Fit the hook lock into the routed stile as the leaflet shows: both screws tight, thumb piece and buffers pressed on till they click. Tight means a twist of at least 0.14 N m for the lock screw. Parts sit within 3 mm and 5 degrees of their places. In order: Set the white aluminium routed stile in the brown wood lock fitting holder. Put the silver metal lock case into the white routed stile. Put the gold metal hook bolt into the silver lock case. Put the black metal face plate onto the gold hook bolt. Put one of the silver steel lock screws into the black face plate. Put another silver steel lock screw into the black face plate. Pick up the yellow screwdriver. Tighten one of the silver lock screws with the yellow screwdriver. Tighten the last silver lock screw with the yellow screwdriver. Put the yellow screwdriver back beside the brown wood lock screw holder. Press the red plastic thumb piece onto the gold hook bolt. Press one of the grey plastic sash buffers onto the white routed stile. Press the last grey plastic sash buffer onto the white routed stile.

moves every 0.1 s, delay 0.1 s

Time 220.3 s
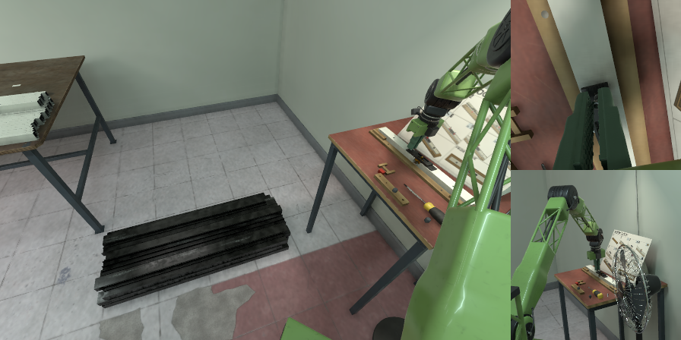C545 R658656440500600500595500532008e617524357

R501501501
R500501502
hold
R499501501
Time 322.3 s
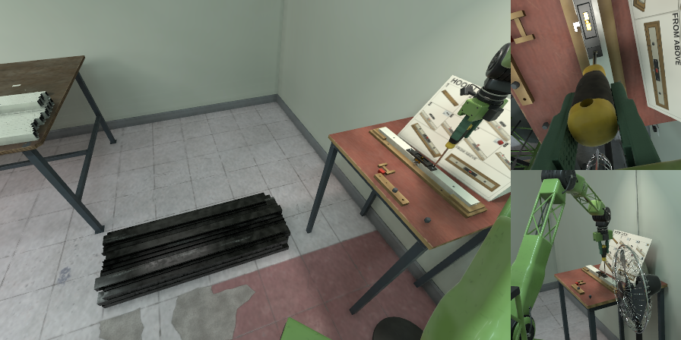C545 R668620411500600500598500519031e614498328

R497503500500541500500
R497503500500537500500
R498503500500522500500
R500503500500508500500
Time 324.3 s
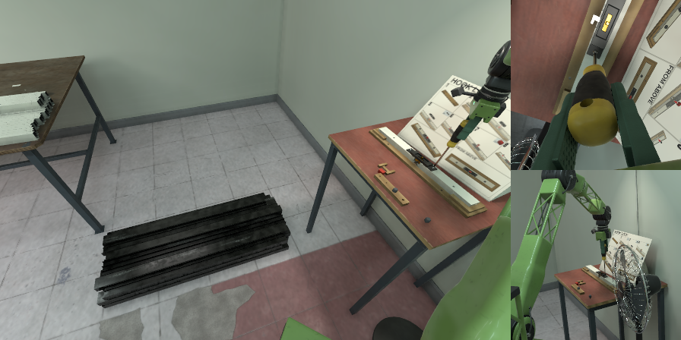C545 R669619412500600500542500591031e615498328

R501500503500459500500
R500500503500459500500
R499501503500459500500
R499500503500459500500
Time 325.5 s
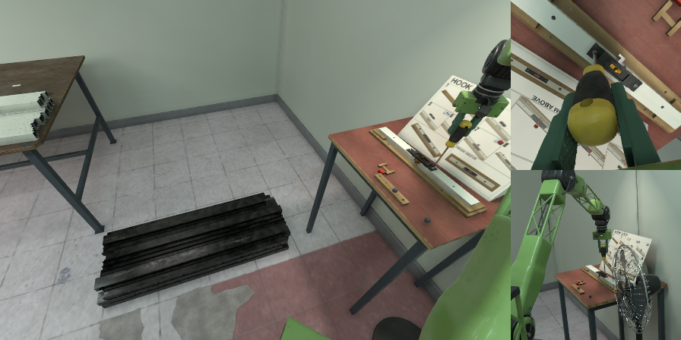C545 R668620415500600500402500518031e614499330

R501504500500511500500
R502503499500528500500
R503503499500537500500
R503503498500541500500
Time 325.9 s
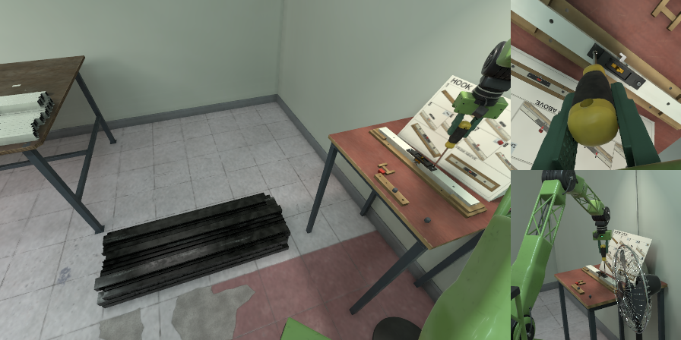C545 R669621415500600500413500549031e615500330

R502503498500542500500
R502503498500542500500
R501503498500542500500
R501503497500542500500
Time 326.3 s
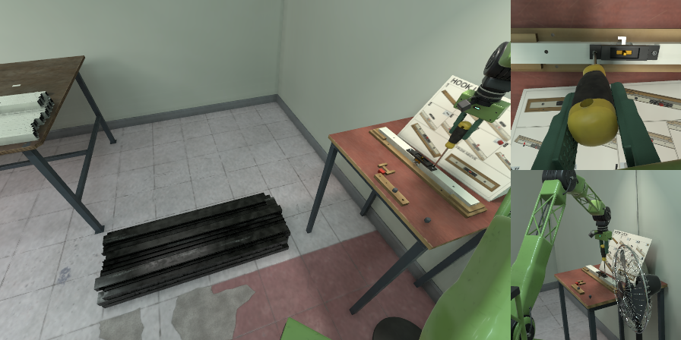C545 R669621414500600500458500591031e615500330

R501503497501542500500
R500503497500542500500
R500503497500542500500
R499503498500542500500
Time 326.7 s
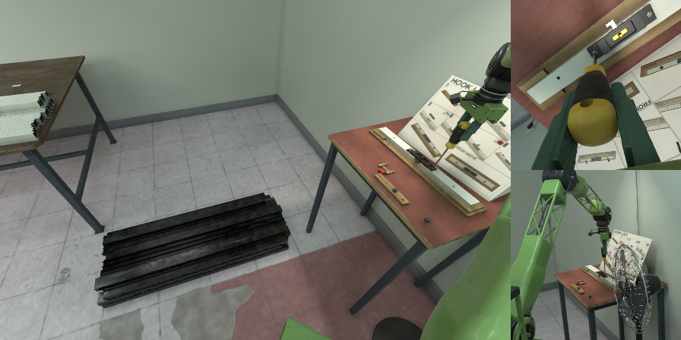C545 R670620413500600500511500599031e616499329

R499503498500542500500
R498503498500543500500
R498503498500543500500
R498503498500543500500
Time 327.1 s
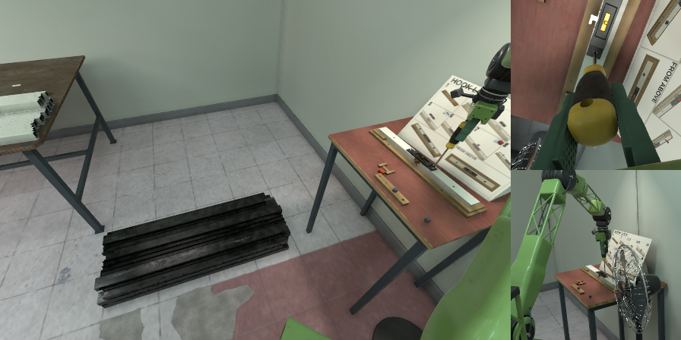C545 R669620411500600500566500575031e615499328

R498503499500532500500
R499503500500516500500
hold
hold
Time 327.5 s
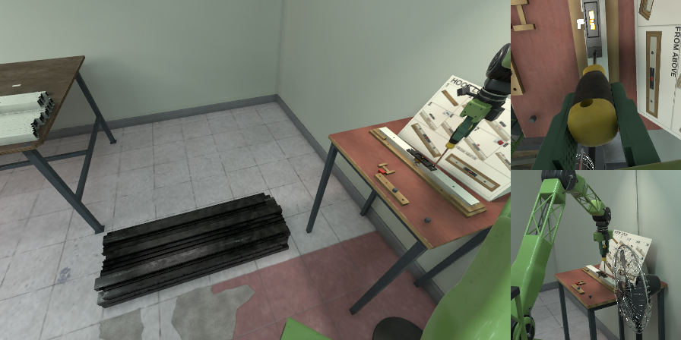C545 R669620411500600500588501547031e615498328

R500502500500501500500
R500501500500496500500
R500500500500490500500
R500497500500492499500
R500494501500497500500
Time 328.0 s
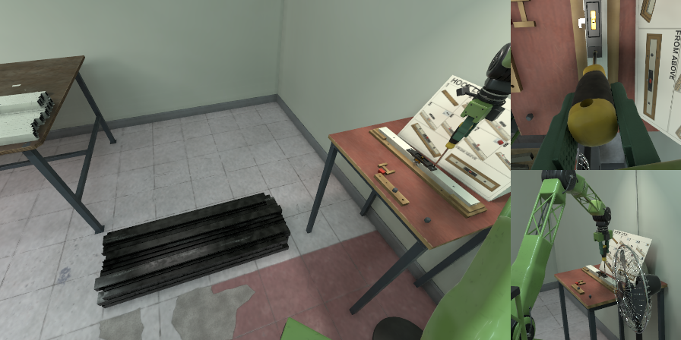C545 R669620411500600500583500555031e615498327

R500493500
R500494500500499500500
R499493500501497500500
R498492499501493500500
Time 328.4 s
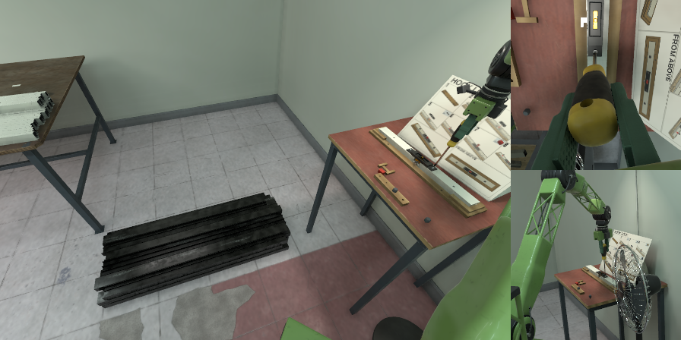C545 R668618411500600500582500557031e614497326

R496493496502486501500
R492495495503480502500
R490498493505474502500
R489501492506469502500
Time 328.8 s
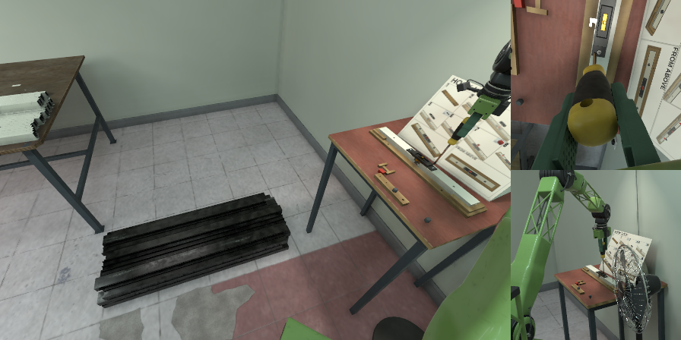C545 R667615410498600503570499571031e613495324

R489500491506468501500
R489500491506468500500
R489501492506468500500
R489500492507468499500
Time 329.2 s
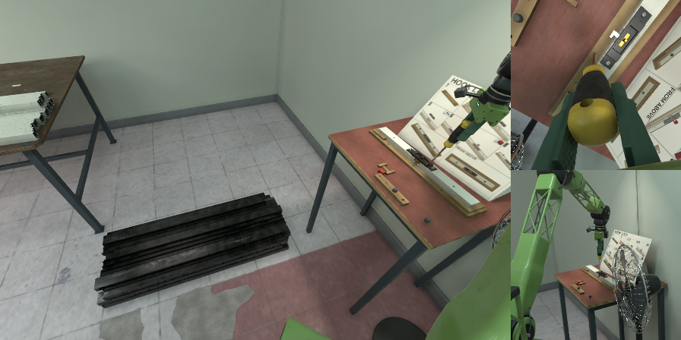C545 R661616406493599510524491597031e611490318

R489500492507468498500
R489500491507468497500
R490501492507469497500
R489500491508469496500
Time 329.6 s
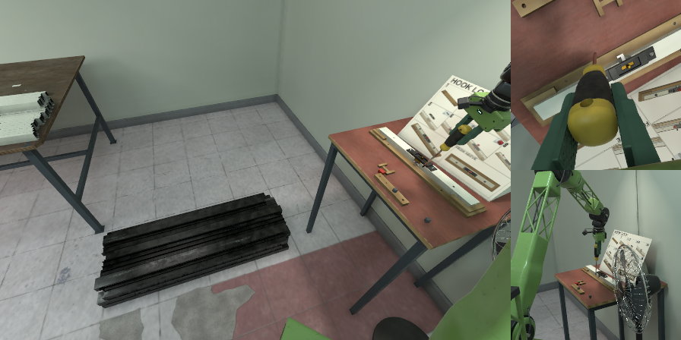C545 R657616402490598517476481595031e609487313

R489499491508469495500
R489500492507469495500
R489501492507470494500
R489500491508470493500
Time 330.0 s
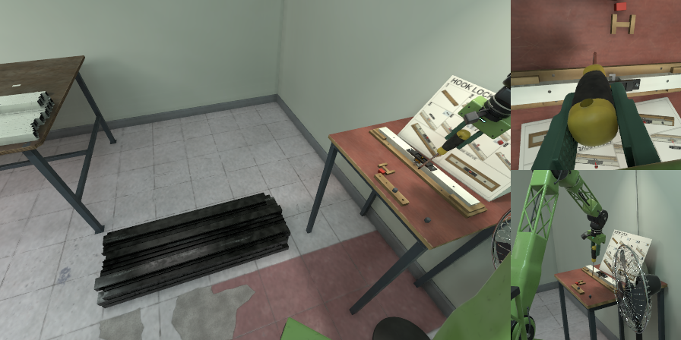C545 R652616398488597523435475572031e607484308

R489499491508470492500
R490500491507470492500
R490501491507470491500
R490500491507471491500
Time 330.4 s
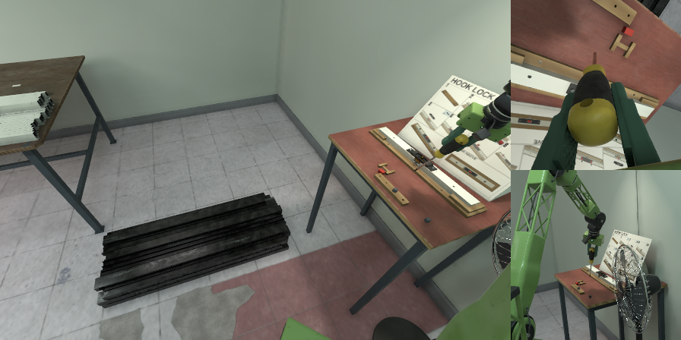C545 R647616394488595529408478533031e604481304

R490500491507471490500
R490501492507471490500
R491505492506475491500
R493510494505479492500
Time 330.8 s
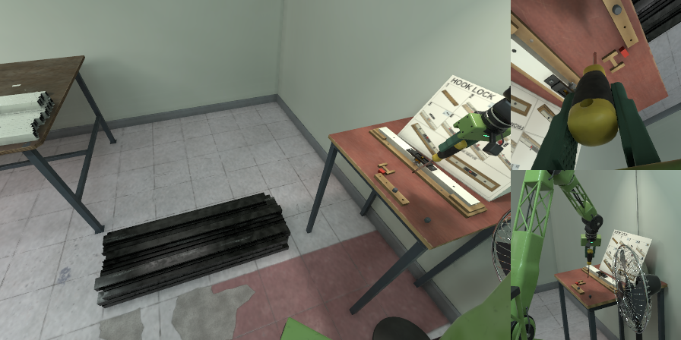C545 R643617391488593534401491489031e601479300

R495518496503485494500
R497524497502491497500
R499524499
R500519499500499499500
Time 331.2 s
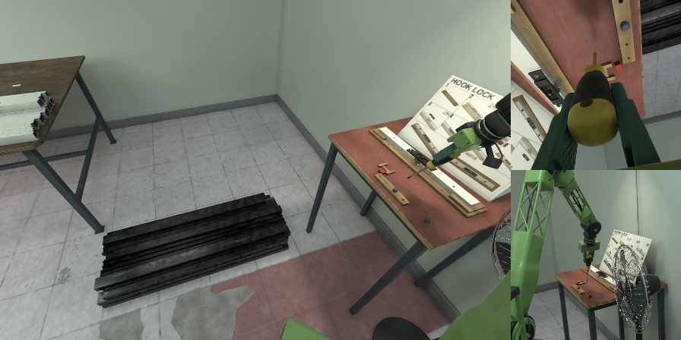C545 R641625389488593536405499470031e604481304

R501516496
R502516492
R504515486498500500500
R506515481496500499500
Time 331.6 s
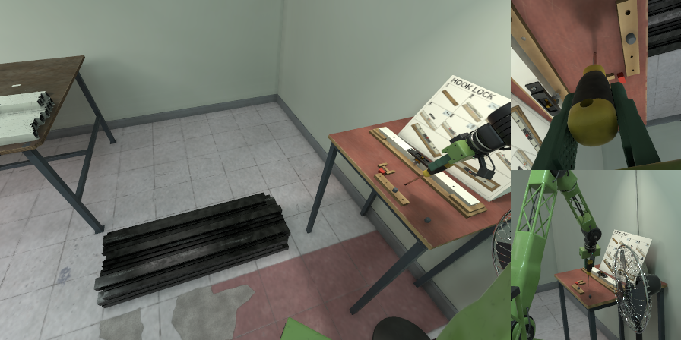C545 R642632387488593535405500470032e607483306

R508521475492501497500
R509527470489500496500
R509532469488500496500
R509537469486500497500
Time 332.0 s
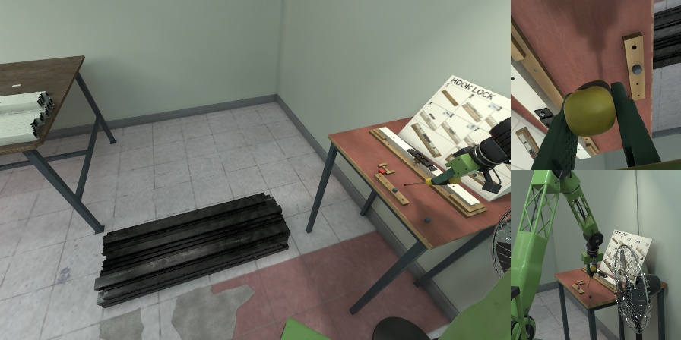C545 R645639377492596528405501470031e610484306

R508540473485500496500
R507540478486500495500
R505537484488500496500
R503533489490500497500
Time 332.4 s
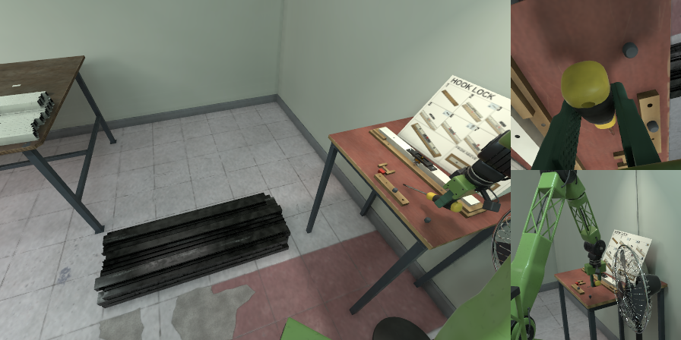C545 R648655366497599511405500470032e616491315

R502525493493500498500
R501516496495500499500
R500509498
R500506500
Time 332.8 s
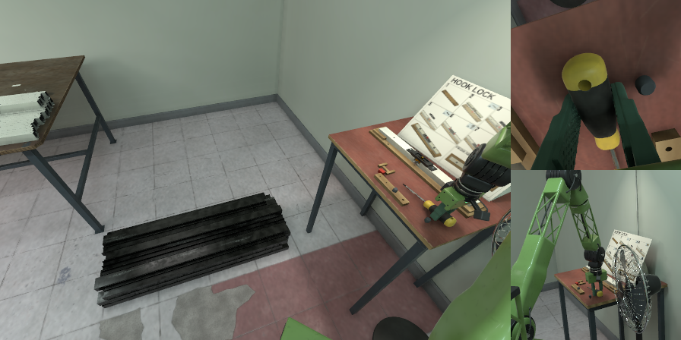C545 R649666363499600501405500470032e621498323

R500503500499500499500
hold
hold
hold
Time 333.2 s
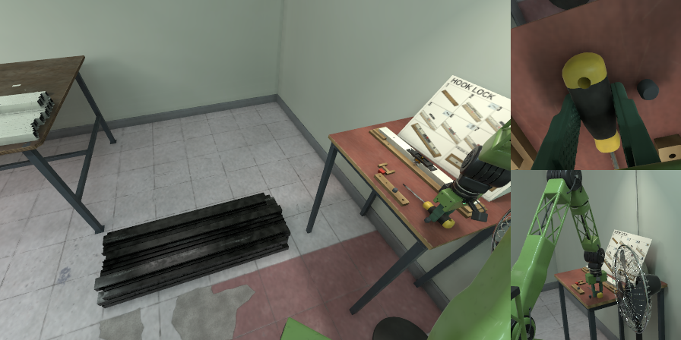C545 R649667363500600501405500470031e621498324

R500501499499500500511
hold
hold
hold
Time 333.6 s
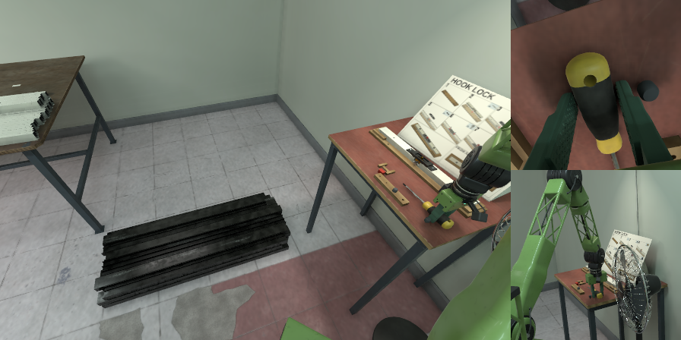C545 R649667362500600500405500470042e621499324

hold
hold
R500490500
R500480501500499500500
